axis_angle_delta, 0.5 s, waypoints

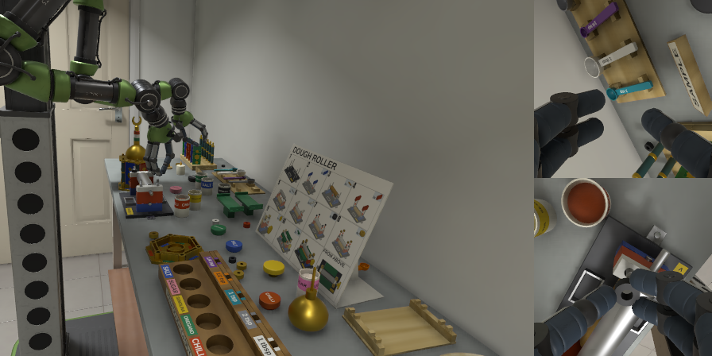R 231 -157 144, -1 0 -100, -81 -59 1, 10, tips 0 -13 146, 12 14 147, -12 14 147. L 468 237 160, 64 -14 -75, -60 51 -61, 27, tips 0 22 146, 12 -21 147, -12 -21 147. Base. Camera 20 -1300 456, 44 86 -26, 90 -43 10

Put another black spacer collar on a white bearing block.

right position: -0.5 -0.2 -0.5; rotation: -0.60 0.79 0.16 0.2; gripper: 0.6; thumb: 0.0 0.3 -0.1; index: 0.0 -0.1 0.0; middle: 0.0 -0.2 -0.1
left position: 9.2 6.5 1.1; rotation: 0.44 0.14 -0.89 47.8; gripper: 2.7; thumb: 0.0 0.0 0.0; index: 0.0 0.0 0.0; middle: 0.0 0.0 0.0
base: 0.0 0.0 0.0
